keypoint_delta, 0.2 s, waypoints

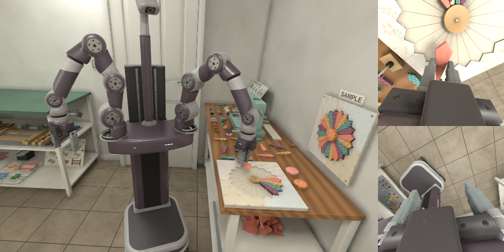R -546 448 798, 0 100 -1, -96 0 29, 94. L 273 504 808, 0 100 1, -76 1 -66, 24. Base. Camera 576, 1 38 92, 100 -3 0

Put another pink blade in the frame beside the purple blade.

R500500501500500500500500499 L545505393500499512504499484 B500500500
